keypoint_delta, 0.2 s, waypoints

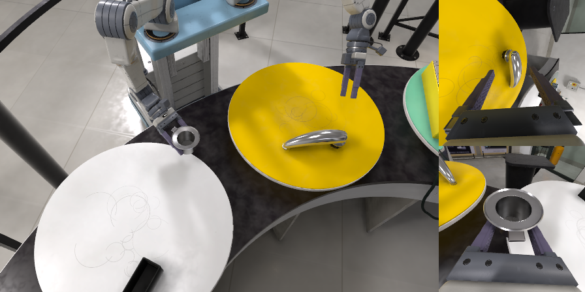R -99 926 559, 65 44 -62, -69 0 -72, 59. L 461 836 720, -8 70 -71, 0 -71 -71, 80. Camera 1085, 1 86 52, 100 -1 0

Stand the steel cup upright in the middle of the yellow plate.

R561501517502500516528500520 L500500500500500500500500500
